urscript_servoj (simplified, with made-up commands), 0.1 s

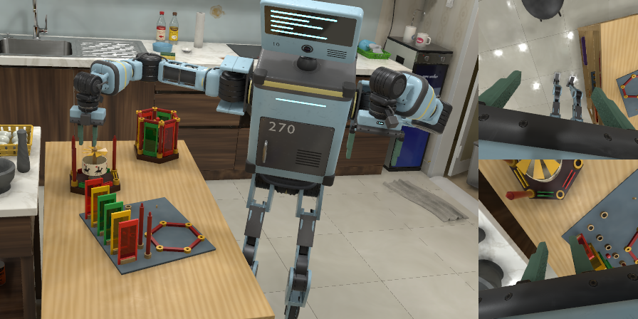R joints 102 103 -85 87 -89 89 -27, 280 -699 242, 0 -1 -100, -18 98 -1, 34. L joints 125 29 -76 71 -83 115 -134, 549 212 460, 0 0 -100, 0 -100 0, 110. Torso joints 466. Base. Camera 1977 6 1025, -91 -9 -41, -15 98 11
right: servoj([1.7864, 1.8060, -1.4772, 1.5170, -1.5482, 1.5536, -0.4712])
right: rq_move(176)
left: servoj([2.1757, 0.5081, -1.3265, 1.2446, -1.4506, 2.0049, -2.3470])
left: rq_move(0)
set_torso([0.466])
set_base([0.000, 0.000, 0.0000])

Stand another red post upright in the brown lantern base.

right: servoj([1.8501, 1.7395, -1.5094, 1.5939, -1.5621, 1.5833, -0.2989])
set_base([0.000, 0.000, -0.0004])
